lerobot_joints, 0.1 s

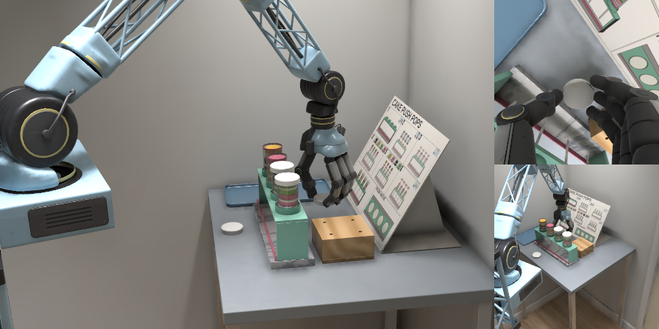R joints -15 48 -2 96 2 37 72, 750 162 81, 0 0 -100, 50 -87 0, 50, tips 0 -35 175, 30 29 177, 0 39 179, -30 29 177. Torso joints 620. Base. Camera -34 -1367 761, 34 88 -33, 93 -37 -4
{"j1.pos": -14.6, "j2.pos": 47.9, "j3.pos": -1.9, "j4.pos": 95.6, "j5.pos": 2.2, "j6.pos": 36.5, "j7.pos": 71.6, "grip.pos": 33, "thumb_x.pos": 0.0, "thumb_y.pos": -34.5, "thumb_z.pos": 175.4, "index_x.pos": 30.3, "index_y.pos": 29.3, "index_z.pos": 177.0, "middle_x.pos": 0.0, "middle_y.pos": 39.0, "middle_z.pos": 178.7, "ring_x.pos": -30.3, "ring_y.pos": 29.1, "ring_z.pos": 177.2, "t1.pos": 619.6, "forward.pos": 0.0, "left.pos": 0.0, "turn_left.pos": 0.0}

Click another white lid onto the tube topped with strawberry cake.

{"j1.pos": -13.9, "j2.pos": 41.9, "j3.pos": 0.1, "j4.pos": 97.2, "j5.pos": -0.2, "j6.pos": 40.7, "j7.pos": 69.3, "grip.pos": 23, "thumb_x.pos": 0.0, "thumb_y.pos": -32.0, "thumb_z.pos": 174.9, "index_x.pos": 30.3, "index_y.pos": 31.0, "index_z.pos": 177.5, "middle_x.pos": 0.0, "middle_y.pos": 30.1, "middle_z.pos": 176.8, "ring_x.pos": -30.3, "ring_y.pos": 30.8, "ring_z.pos": 177.7, "t1.pos": 619.8, "forward.pos": 0.1, "left.pos": 0.0, "turn_left.pos": 0.0}
